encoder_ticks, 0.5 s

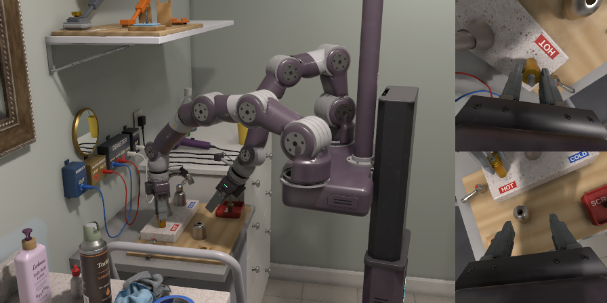R joints -43 8 78 79 -114 28 -23, 400 -4 130, 59 -3 -81, -5 -100 0, 62. L joints -15 68 17 48 0 47 56, 573 54 91, 0 0 -100, -66 75 0, 31. Torso joints 828. Base. Camera -241 1446 782, 36 -89 -29, -93 -38 -1
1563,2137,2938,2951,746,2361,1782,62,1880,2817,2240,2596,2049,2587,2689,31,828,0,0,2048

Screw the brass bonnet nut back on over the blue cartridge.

1562,2137,2936,2952,748,2362,1781,62,1883,2800,2255,2615,2048,2565,2687,0,828,0,0,2048
